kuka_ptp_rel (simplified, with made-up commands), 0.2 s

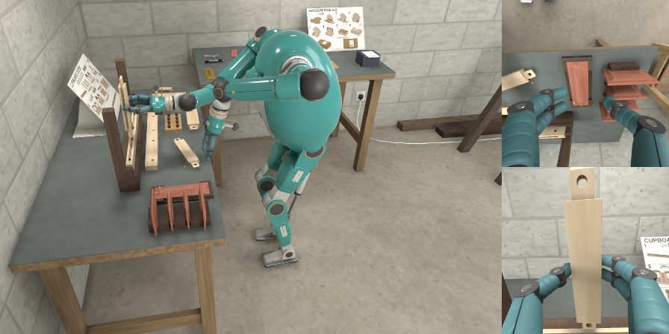R joints 68 -1 -41 71 -47 -62 162, 685 95 1021, 100 0 2, 0 -100 2, 34, tips 0 -25 145, 12 26 146, -12 26 146. L joints 62 110 -51 128 91 -63 -53, 401 388 958, 28 0 -96, 9 100 3, 51, tips 0 34 145, 12 -33 146, -12 -33 146. Torso joints 453. Base. Camera 484 1562 1703, -16 -80 -57, -98 19 1

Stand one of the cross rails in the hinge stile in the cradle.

R: PTP_REL {A1 -0.27, A2 0.19, A3 0.10, A4 0.57, A5 0.22, A6 -0.10, A7 -0.20}
R: GRIP(19.4)
L: GRIP(51.2)
